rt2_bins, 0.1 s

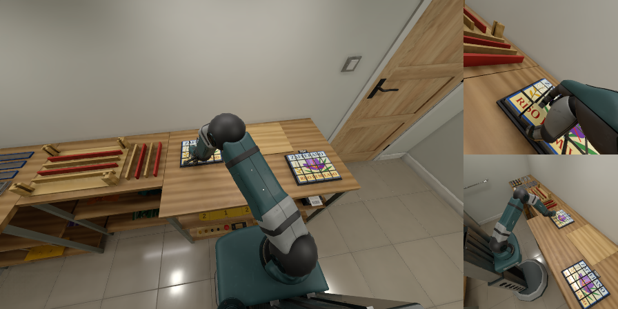R 620 314 35, 7 21 -97, 96 25 12, 26, tips 15 18 124, 15 74 125, 6 45 63. Base. Head -8 51. Camera 15 163 796, 62 -9 -78, -14 -99 0

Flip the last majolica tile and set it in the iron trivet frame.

0 128 128 128 128 128 128 188 128 125 128 128 131 128 128 128 128 128 128 128 128 128
